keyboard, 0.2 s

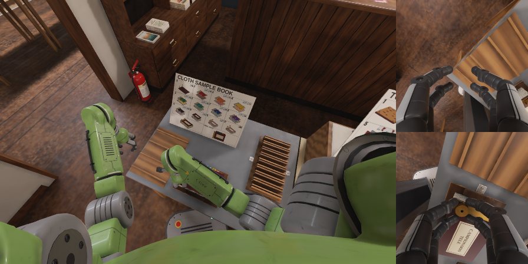R -75 775 197, 0 100 0, 1 0 100, 12, tips 19 -14 147, 18 14 146, -18 14 147, -18 -15 147. L -334 703 322, 0 100 1, 95 0 32, 34, tips 18 25 147, 18 -25 147, -18 -25 147, -18 25 146. Base. Head -10 60. Camera 1651, 0 87 50, 100 0 0

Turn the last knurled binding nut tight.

R> a1 x4 thumb 0 3 0 index 0 -3 -1 middle 0 -3 0 ring 0 3 0
